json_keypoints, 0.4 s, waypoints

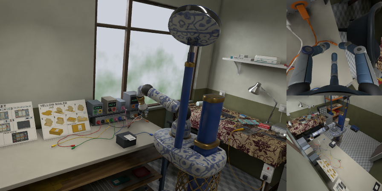R 662 -153 81, 8 -42 -90, -76 -61 22, 28, tips 0 -22 147, 19 11 147, -19 11 147. Base. Camera -876 1141 818, 75 -61 -26, -61 -79 9
{"arm": {"points": [652.4, -102.2, 189.3, 680.1, -138.3, 75.7, 643.6, -167.9, 86.4], "thumb": [0.0, -21.9, 146.9], "index": [19.4, 11.0, 146.5], "middle": [-18.9, 11.3, 146.9]}, "base": [0.0, 0.0, 0.000]}

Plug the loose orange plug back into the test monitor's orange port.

{"arm": {"points": [668.3, -130.5, 183.1, 679.3, -164.1, 65.9, 632.5, -174.3, 74.5], "thumb": [0.0, -21.3, 147.4], "index": [19.5, 11.0, 146.5], "middle": [-19.2, 11.2, 146.9]}, "base": [0.2, 0.0, 0.000]}
